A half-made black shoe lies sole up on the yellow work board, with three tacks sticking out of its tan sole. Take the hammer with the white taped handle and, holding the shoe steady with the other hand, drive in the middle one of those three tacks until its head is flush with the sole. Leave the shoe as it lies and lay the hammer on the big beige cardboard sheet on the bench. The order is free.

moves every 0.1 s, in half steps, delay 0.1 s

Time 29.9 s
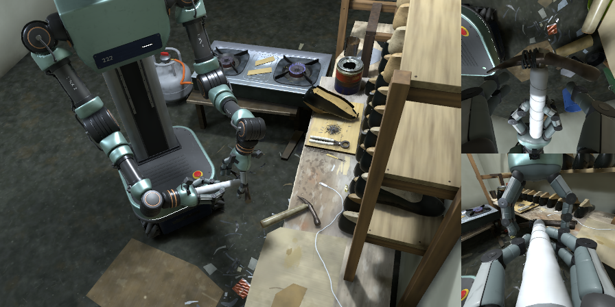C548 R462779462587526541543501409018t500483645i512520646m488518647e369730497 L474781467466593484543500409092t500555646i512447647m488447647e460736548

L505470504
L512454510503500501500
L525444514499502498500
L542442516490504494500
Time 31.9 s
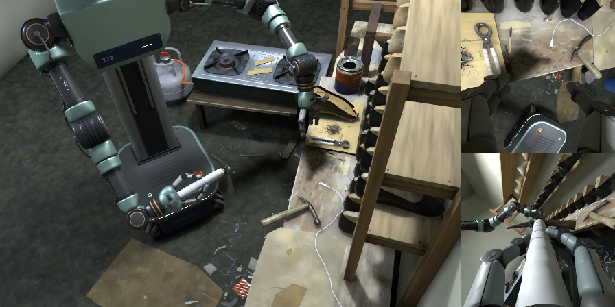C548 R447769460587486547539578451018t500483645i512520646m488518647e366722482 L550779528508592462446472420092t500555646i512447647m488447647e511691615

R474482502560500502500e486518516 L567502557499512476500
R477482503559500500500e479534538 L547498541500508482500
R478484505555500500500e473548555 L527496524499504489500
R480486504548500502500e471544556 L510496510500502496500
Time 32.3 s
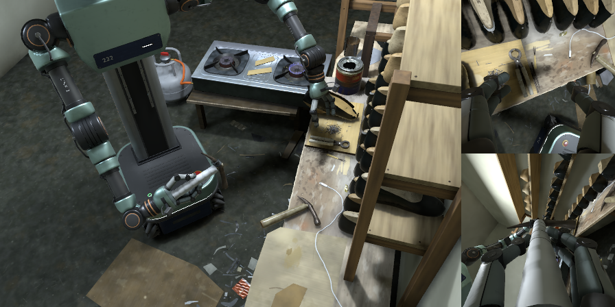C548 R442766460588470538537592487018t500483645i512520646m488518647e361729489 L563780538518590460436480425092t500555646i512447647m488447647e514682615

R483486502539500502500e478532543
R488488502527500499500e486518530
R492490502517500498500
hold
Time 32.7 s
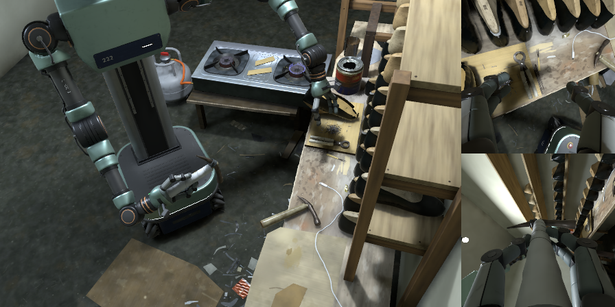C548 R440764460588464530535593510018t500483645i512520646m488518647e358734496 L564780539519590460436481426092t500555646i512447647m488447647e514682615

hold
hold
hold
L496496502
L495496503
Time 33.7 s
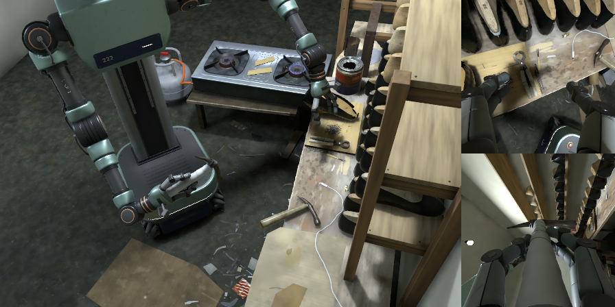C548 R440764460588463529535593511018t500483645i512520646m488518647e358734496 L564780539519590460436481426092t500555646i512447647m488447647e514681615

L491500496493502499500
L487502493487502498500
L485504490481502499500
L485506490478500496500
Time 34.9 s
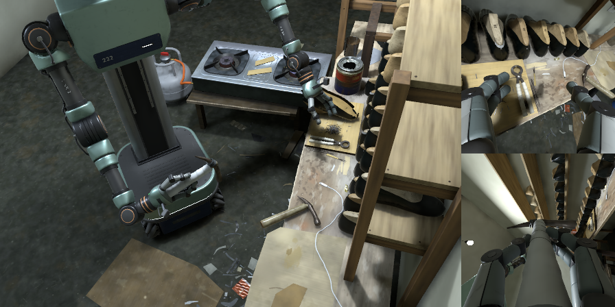C548 R440764460588463529535593511018t500483645i512520646m488518647e358734496 L566782544546563437440470426092t500555646i512447647m488447647e509684623

L530502595505466470500
L526500600510468472500
L521500600514470475500
L513498593517474480500
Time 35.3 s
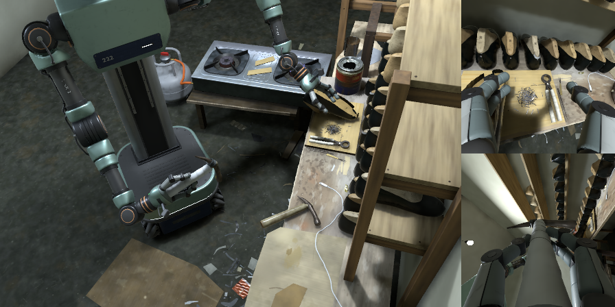C548 R440764460588463529535593511018t500483645i512520646m488518647e358734496 L571783561568555451452482414092t500555646i512447647m488447647e506685627

L509498581517476484500
L504496563514482488500
L501496545509488491500
L500496525504492495500
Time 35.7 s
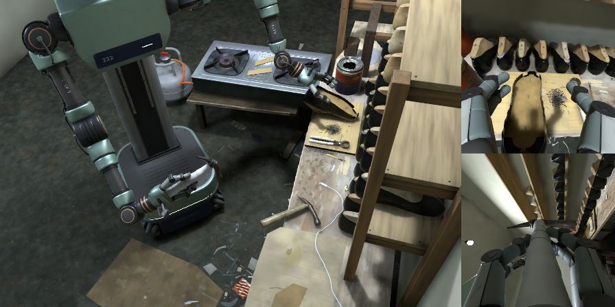C548 R440764460588463529535593511018t500483645i512520646m488518647e358734496 L574783579581550470466498406092t500555646i512447647m488447647e504684629

hold
hold
hold
hold
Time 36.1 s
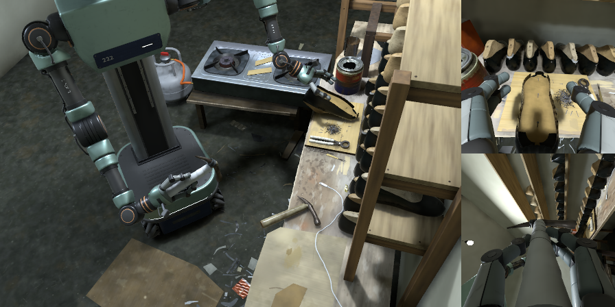C548 R440764460588463529535593511018t500483645i512520646m488518647e358734496 L574783581582550473468500405092t500555646i512447647m488447647e504684629

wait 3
L494506501501500502500t500495500i500504500m500504500
L490518503503500505500
L485534506503502510500i500504500m500504500
L481544508505502513500t500495500i500503500m500503500
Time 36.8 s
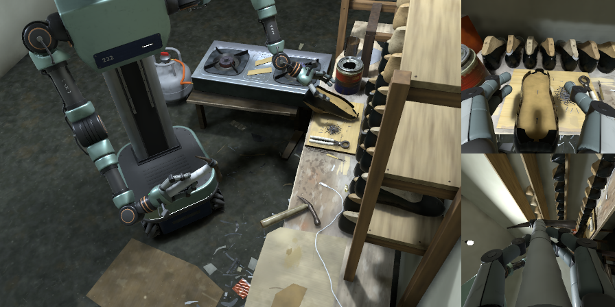C548 R440764460588463529535593511018t500483645i512520646m488518647e358734496 L573787582580553473468500405084t500551646i512450647m488450647e501688631

L482552509506500515500t500500499i500501500m500501500
L485554506506500515500t500497500i500504500m500505500
L490546503504500512500t500489500i500511500m500511500
L496534500502500508500t500501500i500499500m500499500
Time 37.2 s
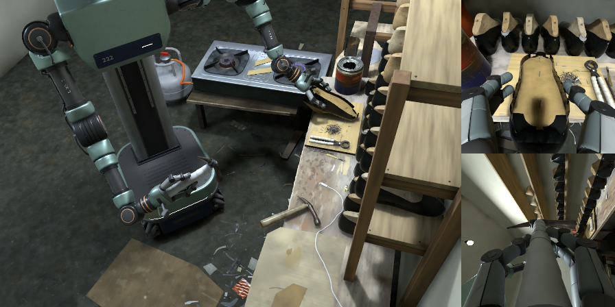C548 R440764460588463529535593511018t500483645i512520646m488518647e358734496 L570798583575562475468500405075t500547646i512455647m488455647e494698633

L500522500501500506500i500497500m500496500
L501512502
L500504500
hold
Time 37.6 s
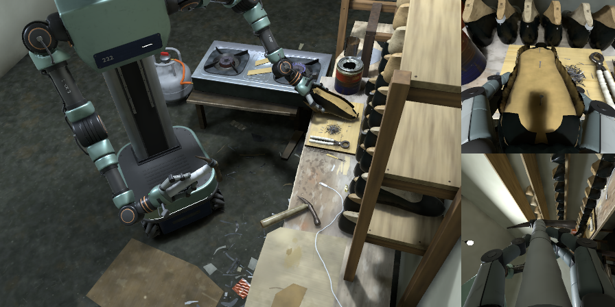C548 R440764460588463529535593511018t500483645i512520646m488518647e358734496 L570802583573564475468500405081t500550645i512452647m488452647e492702632

hold
hold
hold
Lt500494500i500504500m500504500
Lt500493500
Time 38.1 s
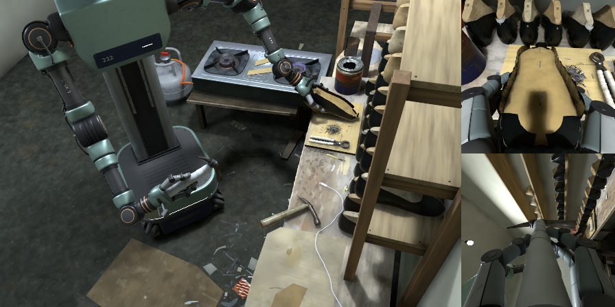C548 R440764460588463529535593511018t500483645i512520646m488518647e358734496 L570802583573564475468500405081t500550645i512452647m488451647e492702632

Li500504500m500505500
Li500504500m500505500
Li500505500m500505500
Lt500496500m500505500
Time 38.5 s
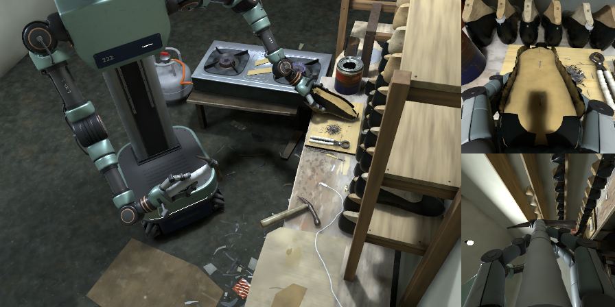C548 R440764460588463529535593511018t500483645i512520646m488518647e358734496 L570802583573564475468500405070t500544645i512456647m488457647e492702632

L498498501t500495500i500499500m500505500
Lt500495500i500499500m500505500
Lt500501500m500505500
Lm500505500
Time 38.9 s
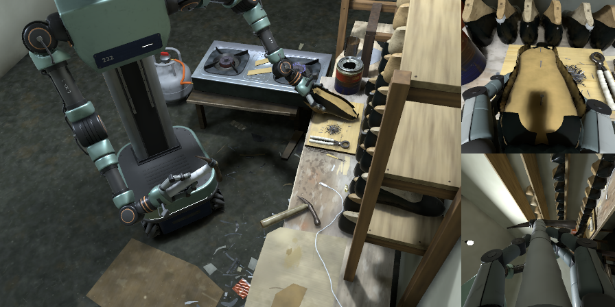C548 R440764460588463529535593511018t500483645i512520646m488518647e358734496 L570802583573564475468500405062t500539645i512457647m488463647e492702632

Lm500505500
Lt500494499i500504499m500503499
Lt500483498i500511499m500509498
Lt500475495i500518498m500515497
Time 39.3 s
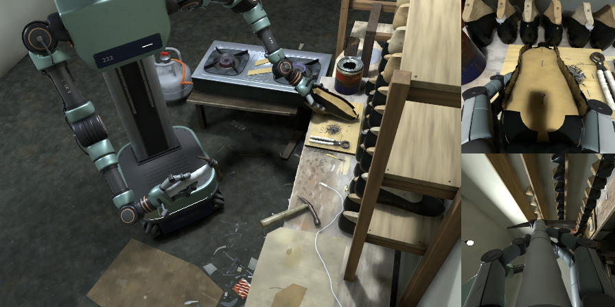C548 R440764460588463529535593511018t500483645i512520646m488518647e358734496 L570802583573564475468500405060t500539645i512459646m488465647e492702632

Lt500476494i500517498m500518496
Lt500474493i500520497m500521495
hold
hold
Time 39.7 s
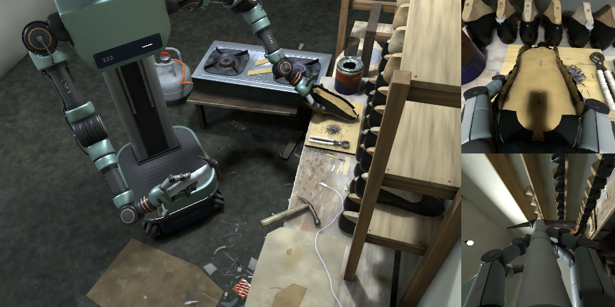C548 R440764460588463529535593511018t500483645i512520646m488518647e358734496 L570802583573564475468500405056t500536645i512460646m488466646e492702632

hold
L498492501
L498486501
L496472497501500497500
L495462496499500494500
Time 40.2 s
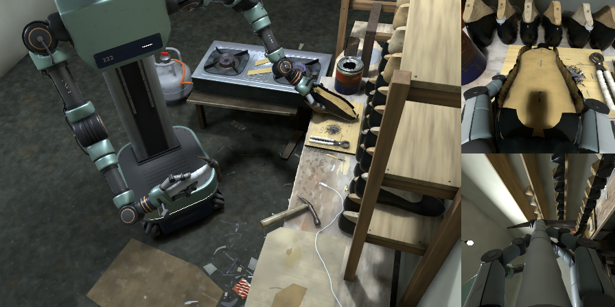C548 R440764460588463529535593511018t500483645i512520646m488518647e358734496 L570800583573564475468500405056t500536645i512460646m488466646e494699632

L491454491498500492500
L491456491496500493500
L491462491496500493500
L493474495
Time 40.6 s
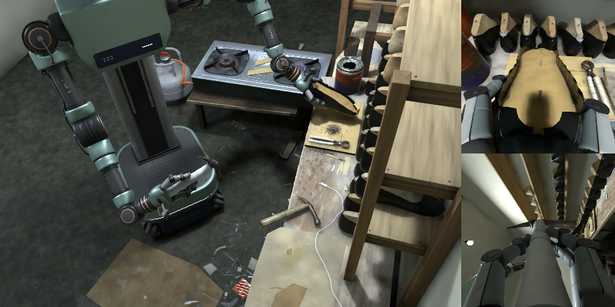C548 R440764460588463529535593511018t500483645i512520646m488518647e358734496 L569792581576560474468500405056t500536645i512460646m488466646e499691632

L494484497500500496500
hold
hold
hold
L492494493499504498500
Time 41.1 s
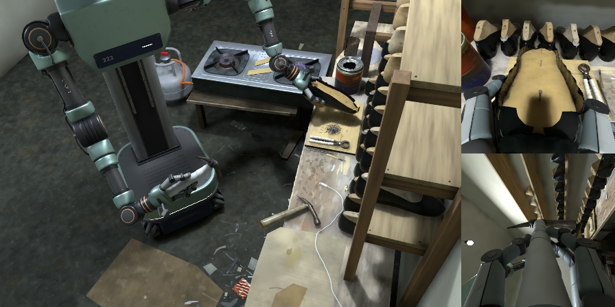C548 R440764460588463529535593511018t500483645i512520646m488518647e358734496 L569791580577559474468500405056t500536645i512460646m488466646e500690632

L486494482498510496500
L479494468498518496500
L474492455497524495500
L465492439495528496500
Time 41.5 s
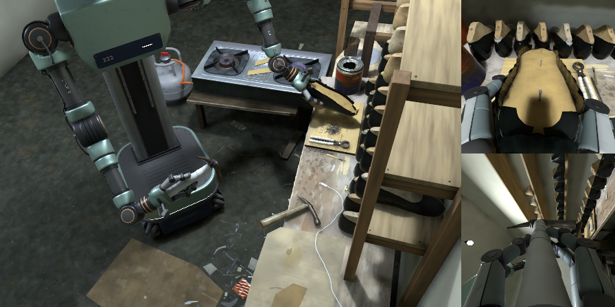C548 R440764460588463529535593511018t500483645i512520646m488518647e358734496 L566791575575557467460500408056t500536645i512460646m488466646e498691633

L463492429495532496500
L462492420494536494500
L465492417494538494500
L465492412494538494500
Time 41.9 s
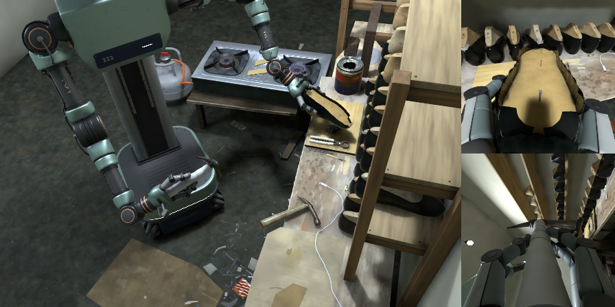C548 R440764460588463529535593511018t500483645i512520646m488518647e358734496 L559790560568553449440499420056t500536645i512460646m488466646e495697633

L467492411495536496500
L468494410496534497500
L469492408498532496500
L471492407499530498500
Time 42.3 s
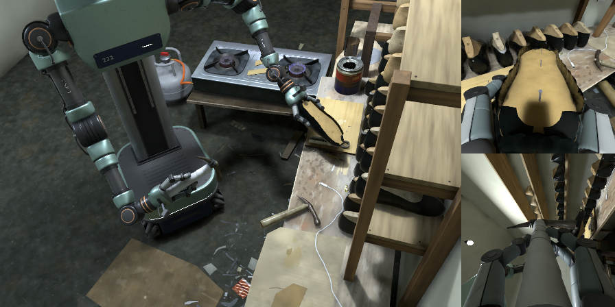C548 R440764460588463529535593511018t500483645i512520646m488518647e358734496 L552789541554550432422499438056t500536645i512460646m488466646e491706630

L470492405500530500500
L471490407500528500500
L473490406500526500500
L472488404503524501500
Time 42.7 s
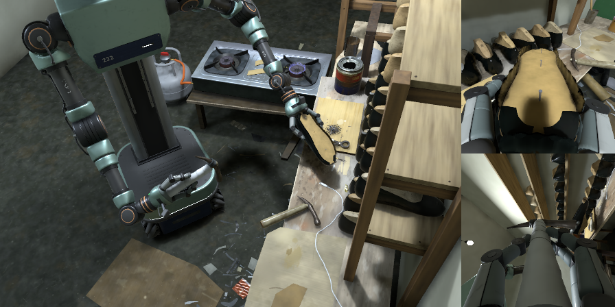C548 R440764460588463529535593511018t500483645i512520646m488518647e358734496 L547789522539550423411500455056t500536645i512460646m488466646e489716622

L474488408505522502500
L474486408507520501500
L474486408507520501500
L471484407508518502500
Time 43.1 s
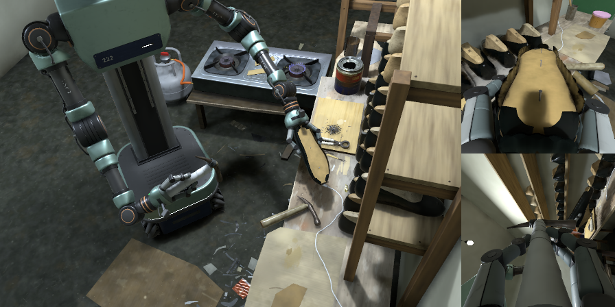C548 R440764460588463529535593511018t500483645i512520646m488518647e358734496 L541788502526554420405500469056t500536645i512460646m488466646e487725609

L473484410508516502500
L474482417508514502500
L478484433507512501500
L482484449507508501500
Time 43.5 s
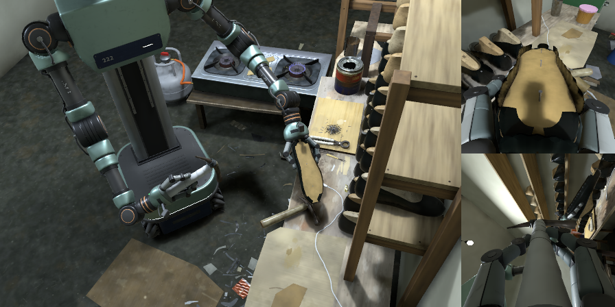C548 R440764460588463529535593511018t500483645i512520646m488518647e358734496 L536786484516559421402500479056t500536645i512460646m488466646e485732594

L488488468504504500500
L493492486
hold
L496494502
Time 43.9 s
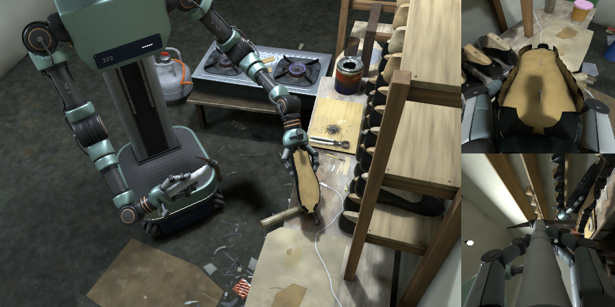C548 R440764460588463529535593511018t500483645i512520646m488518647e358734496 L534785478514562423402500482056t500536645i512460646m488466646e484733589

hold
hold
R498496501500500500500
hold
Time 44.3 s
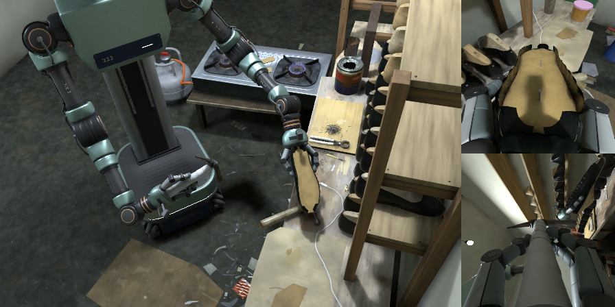C548 R440764460588463529535593511018t500483645i512520646m488518647e358734496 L534785478514562423402500482056t500536645i512460646m488466646e484733589

Re497512511 Le504504500
R497494504
Re495522516 Le506508503
Re495522516 Le506510503
